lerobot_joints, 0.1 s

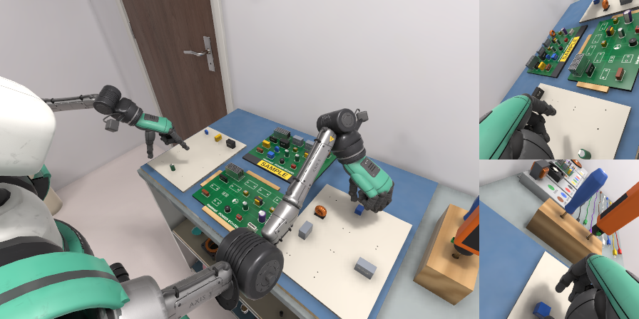R joints 75 9 -9 60 -27 -115 75, 666 -352 67, -1 1 -100, -1 -100 -1, 21, tips 15 21 124, 15 71 125, 7 44 74, -10 40 66, -21 39 59. L joints 122 81 -99 134 83 -57 23, 462 188 100, 1 -1 -100, -83 56 -2, 71, tips 15 12 123, 15 -105 124, 6 -44 74, -10 -40 66, -21 -39 59. Torso joints 134. Base. Camera 216 -425 551, 51 57 -64, 69 -72 -10
{"right_j1.pos": 75.0, "right_j2.pos": 9.0, "right_j3.pos": -9.4, "right_j4.pos": 60.2, "right_j5.pos": -26.8, "right_j6.pos": -115.4, "right_j7.pos": 75.3, "right_grip.pos": 22, "right_thumb_x.pos": 15.2, "right_thumb_y.pos": 21.3, "right_thumb_z.pos": 124.3, "right_index_x.pos": 15.3, "right_index_y.pos": 71.4, "right_index_z.pos": 125.5, "right_middle_x.pos": 6.7, "right_middle_y.pos": 43.6, "right_middle_z.pos": 74.0, "right_ring_x.pos": -9.8, "right_ring_y.pos": 39.9, "right_ring_z.pos": 65.9, "right_little_x.pos": -21.2, "right_little_y.pos": 39.2, "right_little_z.pos": 59.4, "left_j1.pos": 121.6, "left_j2.pos": 81.2, "left_j3.pos": -98.8, "left_j4.pos": 134.2, "left_j5.pos": 82.7, "left_j6.pos": -57.4, "left_j7.pos": 22.7, "left_grip.pos": 74, "left_thumb_x.pos": 15.2, "left_thumb_y.pos": 11.6, "left_thumb_z.pos": 123.1, "left_index_x.pos": 15.1, "left_index_y.pos": -105.2, "left_index_z.pos": 123.8, "left_middle_x.pos": 6.4, "left_middle_y.pos": -43.7, "left_middle_z.pos": 74.1, "left_ring_x.pos": -9.6, "left_ring_y.pos": -39.9, "left_ring_z.pos": 66.3, "left_little_x.pos": -21.2, "left_little_y.pos": -38.9, "left_little_z.pos": 59.2, "t1.pos": 134.2, "forward.pos": 0.0, "left.pos": 0.0, "turn_left.pos": 0.0}

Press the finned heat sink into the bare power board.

{"right_j1.pos": 75.0, "right_j2.pos": 9.0, "right_j3.pos": -9.4, "right_j4.pos": 60.1, "right_j5.pos": -26.8, "right_j6.pos": -115.3, "right_j7.pos": 75.3, "right_grip.pos": 22, "right_thumb_x.pos": 15.2, "right_thumb_y.pos": 21.6, "right_thumb_z.pos": 124.3, "right_index_x.pos": 15.2, "right_index_y.pos": 71.3, "right_index_z.pos": 125.5, "right_middle_x.pos": 6.7, "right_middle_y.pos": 43.6, "right_middle_z.pos": 74.1, "right_ring_x.pos": -9.9, "right_ring_y.pos": 40.2, "right_ring_z.pos": 65.4, "right_little_x.pos": -20.7, "right_little_y.pos": 39.3, "right_little_z.pos": 59.0, "left_j1.pos": 121.2, "left_j2.pos": 81.6, "left_j3.pos": -98.8, "left_j4.pos": 133.7, "left_j5.pos": 84.3, "left_j6.pos": -56.5, "left_j7.pos": 20.0, "left_grip.pos": 54, "left_thumb_x.pos": 15.2, "left_thumb_y.pos": -4.4, "left_thumb_z.pos": 124.2, "left_index_x.pos": 15.1, "left_index_y.pos": -94.3, "left_index_z.pos": 124.8, "left_middle_x.pos": 6.1, "left_middle_y.pos": -44.0, "left_middle_z.pos": 73.8, "left_ring_x.pos": -9.7, "left_ring_y.pos": -39.9, "left_ring_z.pos": 66.0, "left_little_x.pos": -21.0, "left_little_y.pos": -39.0, "left_little_z.pos": 59.0, "t1.pos": 134.1, "forward.pos": 0.1, "left.pos": 0.0, "turn_left.pos": 0.0}
